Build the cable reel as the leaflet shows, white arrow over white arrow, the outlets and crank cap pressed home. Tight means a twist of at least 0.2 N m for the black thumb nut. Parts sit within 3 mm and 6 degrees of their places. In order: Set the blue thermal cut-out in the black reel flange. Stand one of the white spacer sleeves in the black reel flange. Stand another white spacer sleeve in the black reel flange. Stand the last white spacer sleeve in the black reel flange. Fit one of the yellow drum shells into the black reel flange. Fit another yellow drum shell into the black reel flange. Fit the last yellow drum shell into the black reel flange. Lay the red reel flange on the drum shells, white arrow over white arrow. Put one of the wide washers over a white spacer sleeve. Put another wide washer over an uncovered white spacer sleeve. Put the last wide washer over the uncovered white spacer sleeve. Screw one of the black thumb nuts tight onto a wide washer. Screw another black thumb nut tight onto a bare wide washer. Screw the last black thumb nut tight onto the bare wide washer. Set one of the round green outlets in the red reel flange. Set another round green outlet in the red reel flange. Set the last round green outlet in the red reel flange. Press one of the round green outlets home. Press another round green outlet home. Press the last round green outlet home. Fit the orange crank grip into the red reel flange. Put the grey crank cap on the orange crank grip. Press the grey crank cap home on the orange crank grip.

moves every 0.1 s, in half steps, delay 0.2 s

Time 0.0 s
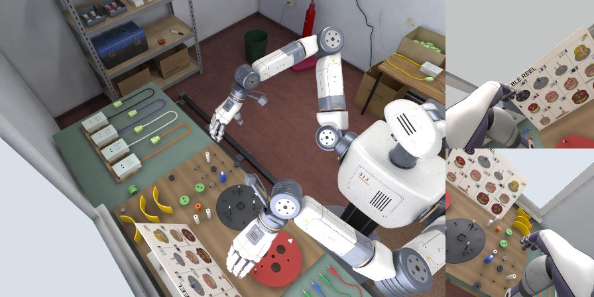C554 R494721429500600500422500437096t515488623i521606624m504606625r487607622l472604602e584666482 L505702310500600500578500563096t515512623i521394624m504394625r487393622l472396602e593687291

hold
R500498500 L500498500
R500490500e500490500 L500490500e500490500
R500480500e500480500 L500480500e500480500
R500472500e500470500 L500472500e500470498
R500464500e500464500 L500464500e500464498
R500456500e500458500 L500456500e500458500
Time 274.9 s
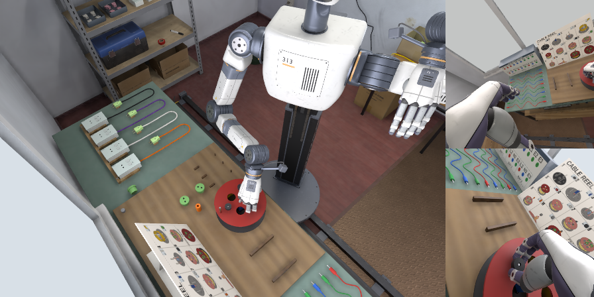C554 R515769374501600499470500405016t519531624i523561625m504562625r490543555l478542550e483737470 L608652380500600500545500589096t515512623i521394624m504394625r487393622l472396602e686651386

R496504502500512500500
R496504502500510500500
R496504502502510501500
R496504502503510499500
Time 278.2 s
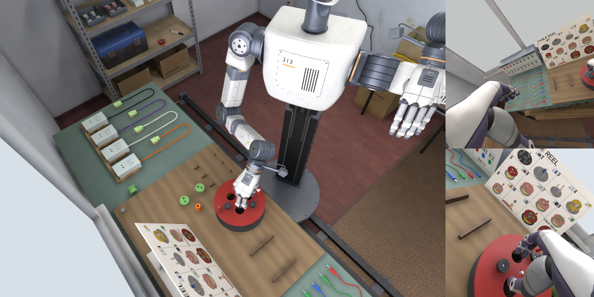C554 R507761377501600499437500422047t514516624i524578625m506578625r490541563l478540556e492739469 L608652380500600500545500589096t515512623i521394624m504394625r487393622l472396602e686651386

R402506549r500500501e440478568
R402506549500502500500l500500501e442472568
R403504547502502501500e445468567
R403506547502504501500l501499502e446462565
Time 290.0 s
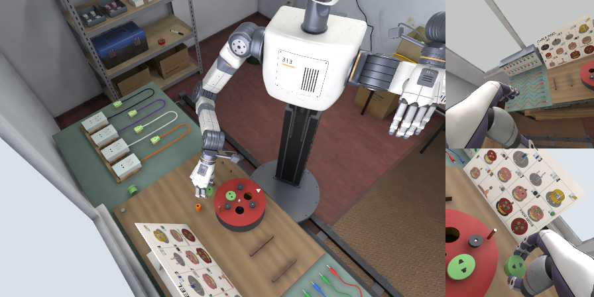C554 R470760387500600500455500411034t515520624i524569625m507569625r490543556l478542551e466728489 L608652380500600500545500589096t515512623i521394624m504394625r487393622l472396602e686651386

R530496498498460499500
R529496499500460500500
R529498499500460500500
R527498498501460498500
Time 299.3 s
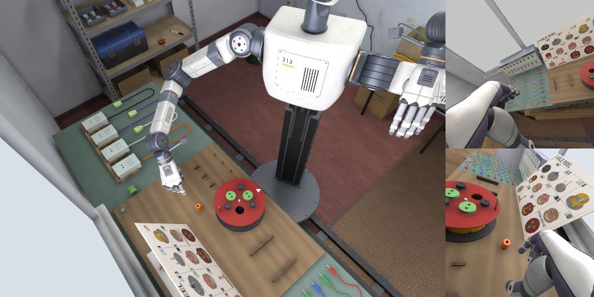C554 R442767396522597504519500402037t515511624i515582626m506544574r490540566l478539560e442704495 L608652380500600500545500589096t515512623i521394624m504394625r487393622l472396602e686651386

R426508515500538493500
R426508515499538494500
R426506515499538494500
R424506515499538494500
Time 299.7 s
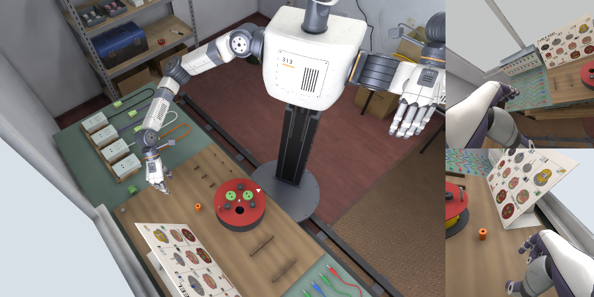C554 R426768399527596498492500400037t515511624i515582626m506544574r490540566l478539560e441701497 L608652380500600500545500589096t515512623i521394624m504394625r487393622l472396602e686651386

R424508515499538494500
R425508514499538494500
R428506513499536494500
R426506515496536495500
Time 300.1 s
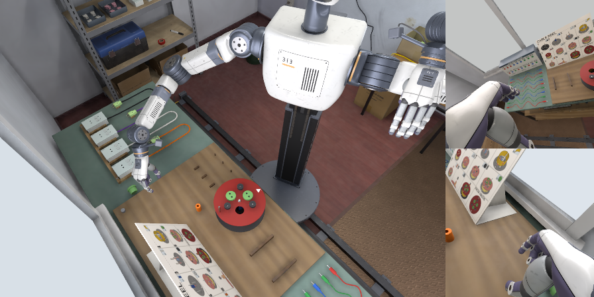C554 R410769401530595489465500406037t515511624i515582626m506544574r490540566l478539560e441701498 L608652380500600500545500589096t515512623i521394624m504394625r487393622l472396602e686651386

R426506515496538495500
R428508516496538495500
R426508515496538495500
R429512514496536495500
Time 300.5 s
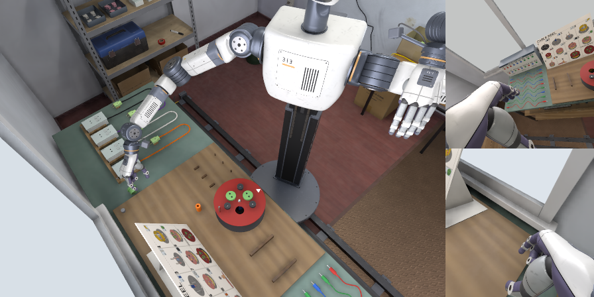C554 R395770404530593478441500420037t515511624i515582626m506544574r490540566l478539560e441702497 L608652380500600500545500589096t515512623i521394624m504394625r487393622l472396602e686651386

R435518513497534498500
R457532508498522499500
R481544504498510499500
R496532500
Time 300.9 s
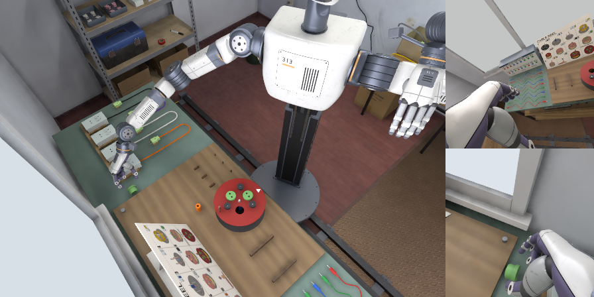C554 R380774407526591469422500437037t515511624i515582626m506544574r490540566l478539560e442704493 L608652380500600500545500589096t515512623i521394624m504394625r487393622l472396602e686651386

hold
hold
R500500500
hold
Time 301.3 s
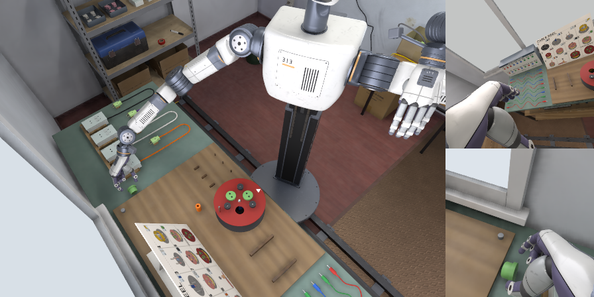C554 R379779407526591467421500439037t515511624i515582626m506544574r490540566l478539560e443707488 L608652380500600500545500589096t515512623i521394624m504394625r487393622l472396602e686651386

hold
R503508502502502501500
R505518503503502502500
R505526503
R502530501
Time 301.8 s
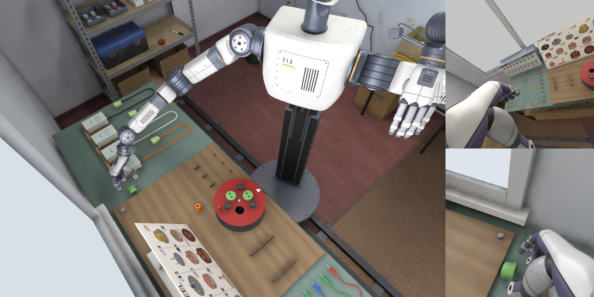C554 R379779407525591468421500439037t515511624i515582626m506544574r490540566l478539560e443707488 L608652380500600500545500589096t515512623i521394624m504394625r487393622l472396602e686651386

R500528500
R498526499
R500518500
R500506500
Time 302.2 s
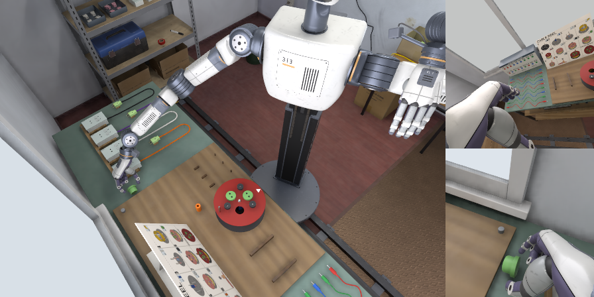C554 R380785407525592469421500439037t515511624i515582626m506544574r490540566l478539560e445710485 L608652380500600500545500589096t515512623i521394624m504394625r487393622l472396602e686651386

R500500500
Rt500505500i500496500
hold
Rt500505500i500495500
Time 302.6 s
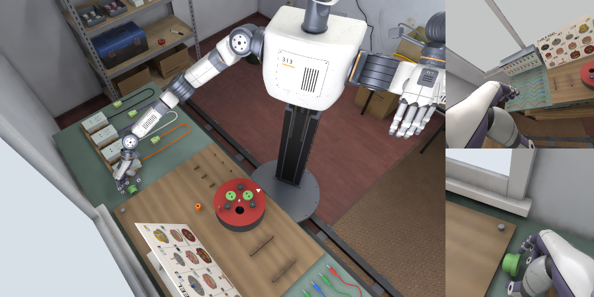C554 R380787407525592469421500439036t515511624i515582626m506544574r490540566l478539560e446711484 L608652380500600500545500589096t515512623i521394624m504394625r487393622l472396602e686651386

Rt500504500i500495500
Rt500504500i500494500
Rt500504500i500494500
Rt500504500i500494500
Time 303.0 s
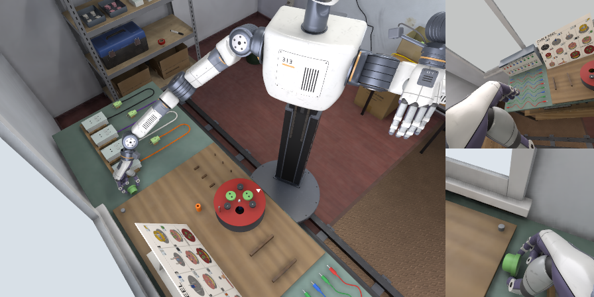C554 R380787407525592469421500439027t515517624i515575626m507544574r490540566l478539560e446711484 L608652380500600500545500589096t515512623i521394624m504394625r487393622l472396602e686651386

Rt500501500i500497500
Rt500505499i501493498r500500499l500500499
Rt500510498i501489497m500500497r500500497l501500497
Rt501514497i502487497
Rm500500497r500500497l501501497
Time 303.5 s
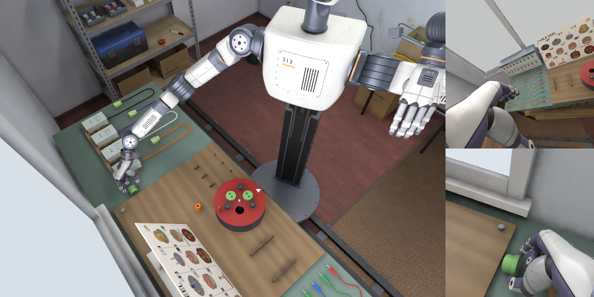C554 R380787407524592469421500439023t515519625i515571626m507544574r490540566l478539560e446711484 L608652380500600500545500589096t515512623i521394624m504394625r487393622l472396602e686651386

Rt501514497i501487497m500500497r500500497l501500497
Rm500500497r500500497l501500498
Rt501513498m500500497r500500497l500500498
hold
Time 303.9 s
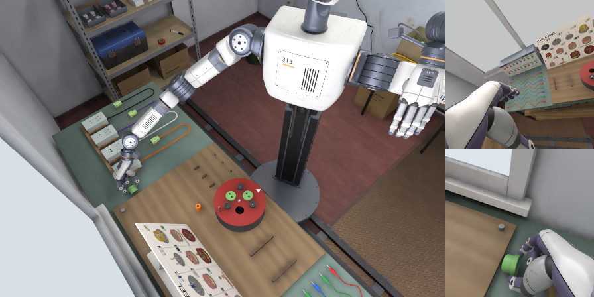C554 R380787407524592469421500439022t515520624i515570625m507544570r490540562l479540556e446711484 L608652380500600500545500589096t515512623i521394624m504394625r487393622l472396602e686651386

Rm500500497r500501497l500500498
hold
R500498500m500500497l500501498
R500486500
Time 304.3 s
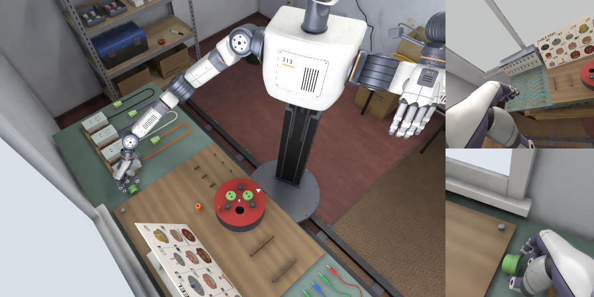C554 R380787407525592469421500439022t515520624i514570625m507544566r490540558l479540553e446711484 L608652380500600500545500589096t515512623i521394624m504394625r487393622l472396602e686651386

R503472499502500501500m500501498r500501499e486480529
R509456496506500506500e477464543
R519450493512500510500r499501499l500501499e475454546
R533448486521500516500e475452539
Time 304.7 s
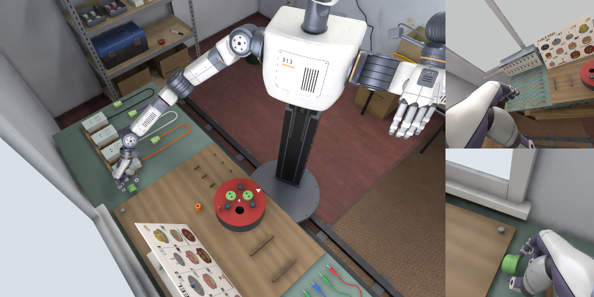C554 R380784407524592470421500439022t515520624i514570625m507544563r490541557l478541552e444709486 L608652380500600500545500589096t515512623i521394624m504394625r487393622l472396602e686651386

R543452480526500519500
R545468479528500520500r500502499
R542486479529500521500
R542496479529500521500
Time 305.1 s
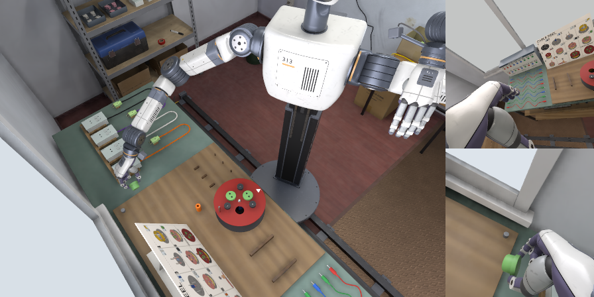C554 R387773404512598484421500439022t515520624i514570625m507545563r490542556l478541551e440700495 L608652380500600500545500589096t515512623i521394624m504394625r487393622l472396602e686651387

R542498479528500523500
R543498478530500524500
R542498479530500524500
R542498479529500521500
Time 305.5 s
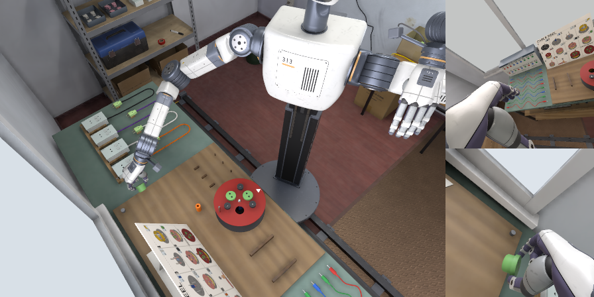C554 R395773401496600506421500439022t515520624i514570625m507545563r490543556l478541551e440702491 L608652380500600500545500589096t515512623i521394624m504394625r487393622l472396602e686651386

R543502480529500521500
R543500480529500521500
R545502479529500521500
R543502480530500524500
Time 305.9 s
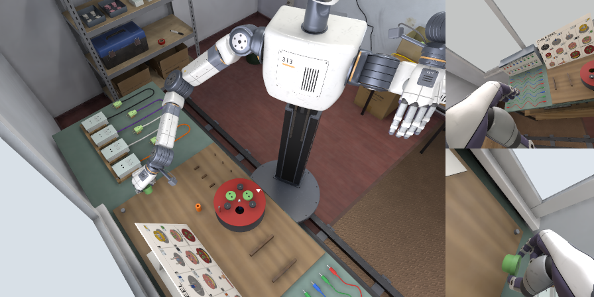C554 R404772398480594526421500439022t515520624i514570625m507545563r490543556l478541551e443707482 L608652380500600500545500589096t515512623i521394624m504394625r487393622l472396602e686651387

R543502480530500524500
R543506480531500522500
R541514481529500521500
R541528481528498520500
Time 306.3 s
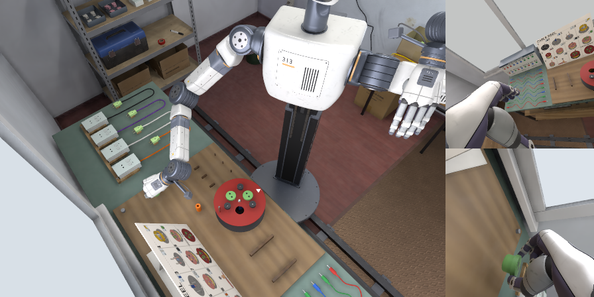C554 R412772394465582546421500439022t515520624i514570625m507545563r490543556l478541551e448713470 L608652380500600500545500589096t515512623i521394624m504394625r487393622l472396602e686651387

R538540482528498520500
R533540486523500517500t500513497
R526532488515500514500
R513518494507500507500
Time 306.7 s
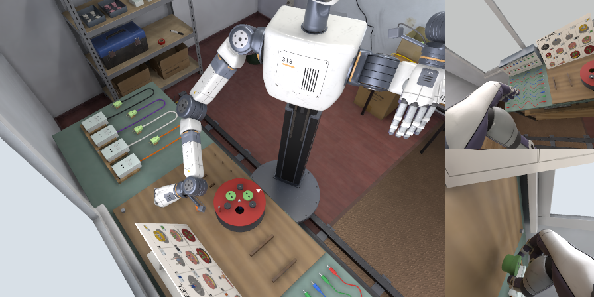C554 R420778391454565560421501439022t515520624i514570625m507545563r490543556l478541551e456717457 L608652380500600500545500589096t515512623i521394624m504394625r487393622l472396602e686651386

R506508499503500502500
hold
hold
hold
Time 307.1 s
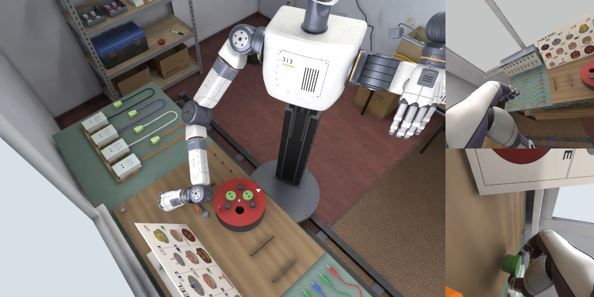C554 R423781390451559564421500439022t515520624i514570625m507545563r490543556l478541551e461719451 L608652380500600500545500589096t515512623i521394624m504394625r487393622l472396602e686651387

R500502500499500497500
R500504500499500494500e492494502
R500506500499500494500
R500508500
